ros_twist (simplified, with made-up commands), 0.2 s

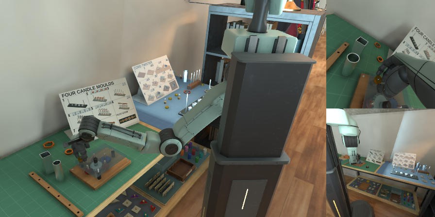R 94 681 75, 0 -1 -100, 83 56 0, 16, tips 12 38 147, 32 80 150, 6 67 145, -13 51 67. Base. Camera -801 357 821, 88 -5 -47, -4 -100 3

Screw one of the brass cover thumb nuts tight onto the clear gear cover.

twist: {linear: {x: 0.001, y: -0.002, z: 0.000}, angular: {x: 0.01, y: -0.01, z: 1.49}}
gripper: {position: 0.030}
thumb: {thumb_x: 0.016, thumb_y: -0.006, thumb_z: 0.008}
index: {index_x: -0.002, index_y: 0.009, index_z: 0.000}
middle: {middle_x: 0.004, middle_y: 0.047, middle_z: 0.016}
ring: {ring_x: 0.000, ring_y: -0.009, ring_z: 0.031}
cmd_vel: {linear: {x: 0.000, y: 0.000}, angular: {z: 0.00}}
